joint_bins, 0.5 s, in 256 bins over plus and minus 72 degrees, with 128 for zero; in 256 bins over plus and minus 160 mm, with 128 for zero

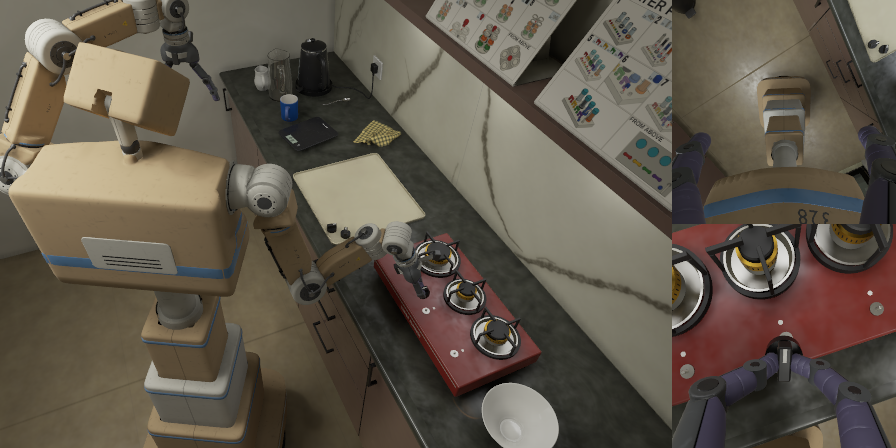R joints -8 11 65 112 40 -98 71, 89 -680 183, 7 -40 -91, -99 -14 -2, 4, tips 0 -11 144, 0 11 146. L joints 158 -19 -142 63 0 88 -48, 346 -14 598, 0 0 -100, 0 -100 0, 126, tips 0 75 146, 0 -74 147. Torso joints 722. Base. Camera -803 -476 1333, 70 3 -72, 8 -100 3

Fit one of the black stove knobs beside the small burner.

134 131 134 119 124 125 117 0 128 128 128 128 128 128 128 128 128 128 128 128 128 255 128 128 128 128 128 128 128 128 128 128
